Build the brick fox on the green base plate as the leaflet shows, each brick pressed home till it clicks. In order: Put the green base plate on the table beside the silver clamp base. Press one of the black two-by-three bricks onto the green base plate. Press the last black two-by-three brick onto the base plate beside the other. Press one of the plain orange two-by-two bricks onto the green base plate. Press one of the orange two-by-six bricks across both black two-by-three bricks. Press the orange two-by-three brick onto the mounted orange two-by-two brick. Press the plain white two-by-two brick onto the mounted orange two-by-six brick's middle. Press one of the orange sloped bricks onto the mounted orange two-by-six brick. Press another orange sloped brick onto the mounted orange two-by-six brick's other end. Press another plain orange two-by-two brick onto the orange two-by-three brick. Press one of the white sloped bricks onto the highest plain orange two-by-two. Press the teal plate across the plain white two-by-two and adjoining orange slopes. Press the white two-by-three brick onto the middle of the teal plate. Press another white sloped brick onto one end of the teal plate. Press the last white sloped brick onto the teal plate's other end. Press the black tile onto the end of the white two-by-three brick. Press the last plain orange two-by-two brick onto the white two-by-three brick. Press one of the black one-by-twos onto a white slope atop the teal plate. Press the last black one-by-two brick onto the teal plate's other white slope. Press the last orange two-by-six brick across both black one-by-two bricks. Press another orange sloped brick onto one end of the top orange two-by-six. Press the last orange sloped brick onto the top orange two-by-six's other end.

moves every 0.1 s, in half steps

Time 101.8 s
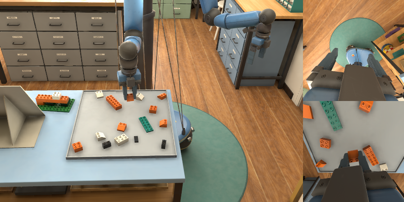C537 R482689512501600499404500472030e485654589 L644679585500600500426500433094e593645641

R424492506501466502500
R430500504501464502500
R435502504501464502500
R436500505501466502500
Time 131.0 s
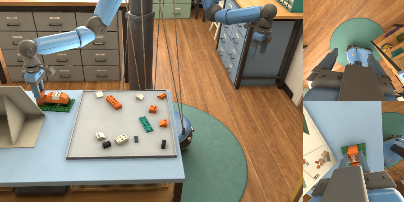C537 R380694519499600500508500600030e444632568 L644674585500600500426500433094e592639641

R500524500
R500522500
R501514502
R501506502
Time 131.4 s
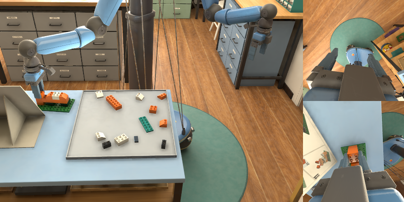C537 R380694519499600500508500600030e444633568 L644674585500600500426500433094e592639641

R501504502
hold
hold
R500502500502500499510
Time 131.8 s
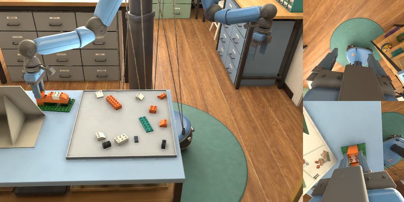C537 R380694520500600500508500600030e444633568 L644673585500600500426500433094e592639641

R500502500500498500509
hold
R498504501499500498500
hold
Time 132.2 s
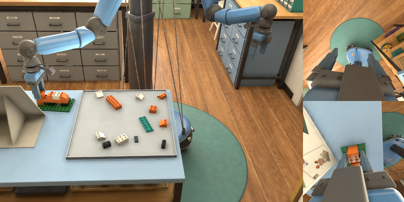C537 R380695520500600500507500600039e444633568 L644673585500600500426500433094e592639641

hold
R500498500
R499480498
R504464499500502500508
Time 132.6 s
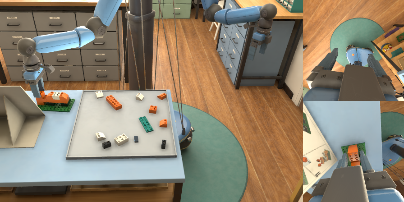C537 R380691520500600500507500600039e444633568 L644673585500600500426500433094e592639641

R523458506500508500500
R547460511500516500500
R563472515500526500500
R575486517502534499500
